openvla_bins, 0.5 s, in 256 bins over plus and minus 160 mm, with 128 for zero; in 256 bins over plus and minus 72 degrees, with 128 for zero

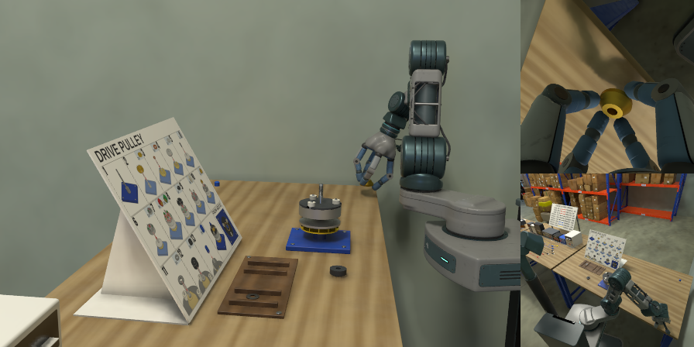R 333 16 1959, -42 87 24, -14 20 -97, 33, tips 0 -26 158, 43 0 160, 0 26 157, -10 0 156. Base. Camera 473, 1 -98 -21

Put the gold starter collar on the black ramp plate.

110 120 79 128 139 130 53 128 128 128 128 128 128 128 128 128 128 128 128 128 128 128
